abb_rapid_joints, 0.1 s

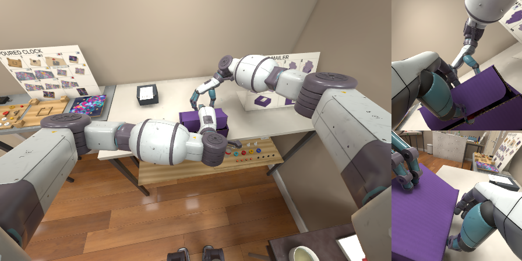R joints 87 27 -92 54 132 -76 -67, 740 -90 920, -38 9 -92, 2 100 9, 56, tips 21 20 154, 30 96 154, 6 96 154. L joints 76 22 -99 121 -12 -104 98, 594 -82 983, 57 4 -82, -82 -6 -57, 42, tips 21 -23 154, 30 -86 154, 6 -86 154. Torso joints 540. Base. Head -4 53. Camera 139 -5 1510, 60 -4 -80, -7 -100 0
T_ROB_R: MoveAbsJ [87.2,26.9,-91.6,54.4,131.9,-76.0,-66.7], vmax, fine, tool0;
T_ROB_R: g_MoveTo 55.8;
T_ROB_R: Set_thumb [21.3,20.1,153.7];
T_ROB_R: Set_index [30.1,96.4,154.4];
T_ROB_R: Set_middle [5.7,96.2,154.2];
T_ROB_L: MoveAbsJ [76.4,22.3,-99.3,121.2,-11.7,-104.2,98.1], vmax, fine, tool0;
T_ROB_L: g_MoveTo 42.4;
T_ROB_L: Set_thumb [21.1,-23.2,153.6];
T_ROB_L: Set_index [29.7,-86.0,154.2];
T_ROB_L: Set_middle [5.9,-86.0,153.6];
Set_torso [540.2];
Set_base [0.0,0.0,0.0];
Set_head [-4.0,52.8];

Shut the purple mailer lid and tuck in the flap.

T_ROB_R: MoveAbsJ [87.1,26.9,-91.6,54.4,131.9,-76.0,-66.7], vmax, fine, tool0;
T_ROB_R: g_MoveTo 56.0;
T_ROB_R: Set_thumb [23.7,19.9,153.7];
T_ROB_R: Set_index [30.6,96.8,154.5];
T_ROB_R: Set_middle [5.7,96.0,153.9];
T_ROB_L: MoveAbsJ [76.9,22.2,-100.1,120.5,-12.6,-104.1,98.6], vmax, fine, tool0;
T_ROB_L: g_MoveTo 25.0;
T_ROB_L: Set_thumb [22.1,-34.2,152.6];
T_ROB_L: Set_index [29.7,-85.6,154.3];
T_ROB_L: Set_middle [6.2,-86.5,153.9];
Set_base [-0.1,0.0,0.0];
